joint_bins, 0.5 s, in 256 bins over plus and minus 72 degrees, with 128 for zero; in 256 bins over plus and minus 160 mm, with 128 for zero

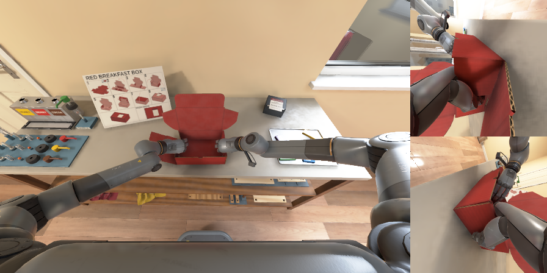R joints 57 59 -99 91 -41 2 67, 545 -101 25, 52 -2 -86, 1 100 -1, 3, tips 18 39 122, 25 59 124, 6 59 124, -14 60 120. L joints 20 54 -57 103 44 -13 -52, 567 129 24, 71 -5 -71, 2 100 -5, 1, tips 14 -40 122, 25 -59 126, 6 -56 126, -13 -56 120. Torso joints 720. Base. Head 0 52. Camera 124 -1 668, 62 0 -79, 0 -100 0

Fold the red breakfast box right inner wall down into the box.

129 127 127 127 129 129 129 0 128 128 128 128 127 127 128 128 128 128 128 128 144 150 124 148 158 118 140 41 130 138 129 128 121 128 128 120 128 128 120 129 129 128 128 128 128 128
